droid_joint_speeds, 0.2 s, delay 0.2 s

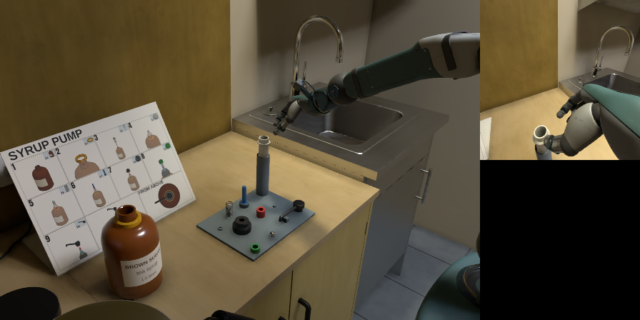R joints 9 10 110 7 54, 659 -61 1022, 49 42 -77, 65 -76 0, 22, tips 15 21 124, 15 73 125, 7 43 74. Torso joints 507. Camera -4 781 1500, 61 -64 -48, -72 -69 0

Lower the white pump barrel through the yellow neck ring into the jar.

[-0.07, 0.17, -0.03, -0.14, 0.01, 0.76, 0.000, 0.000, 0.000, 0.000, 0.000, 0.000, 0.000, 0.000, 0.000, 0.000]
